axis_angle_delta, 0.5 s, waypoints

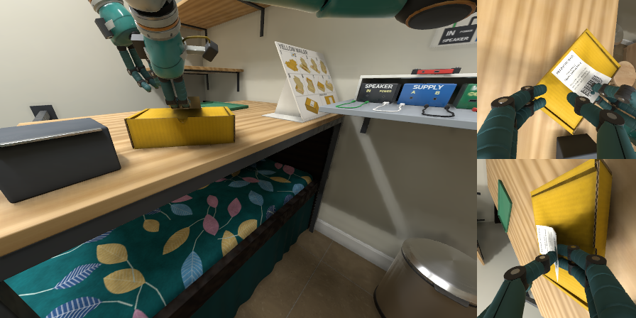R 593 130 942, 69 11 -72, -71 -11 -70, 0, tips 0 -7 145, 12 6 146, -12 7 146. L 650 213 976, 11 -35 -93, -64 -74 20, 31, tips 0 25 146, 12 -23 146, -12 -24 147. Base. Head 0 25. Camera 192 0 977, 91 0 -42, 0 -100 0

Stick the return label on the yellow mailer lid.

right position: -0.1 0.0 -0.2; rotation: 0.46 0.83 0.30 0.3; thumb: 0.0 0.9 -0.4; index: 0.0 -0.6 -0.4; middle: 0.0 -0.6 -0.3
left position: 0.5 -2.1 -0.8; rotation: 0.16 0.39 0.91 21.9; gripper: 3.0; thumb: 0.0 -0.1 0.0; index: 0.0 0.0 0.0; middle: 0.0 -0.1 0.0
base: 0.0 0.0 0.0
